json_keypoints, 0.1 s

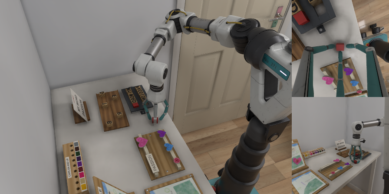R 365 -279 22, 0 0 -100, -63 78 0, 34, tips 0 -29 200, 25 15 199, -9 6 200. Base. Camera 655 490 892, -23 -72 -66, -95 30 0
{"arm": {"points": [364.4, -278.3, 141.6, 381.4, -299.6, 21.7, 347.8, -258.0, 21.5], "thumb": [0.0, -29.2, 199.9], "index": [25.3, 14.8, 199.4], "middle": [-9.5, 5.5, 199.6]}, "base": [0.0, 0.0, 0.000]}

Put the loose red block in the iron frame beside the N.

{"arm": {"points": [364.4, -278.2, 141.6, 380.5, -298.4, 21.7, 348.7, -259.0, 21.5], "thumb": [0.0, -24.6, 199.9], "index": [21.2, 12.3, 199.4], "middle": [-9.7, 5.0, 199.2]}}
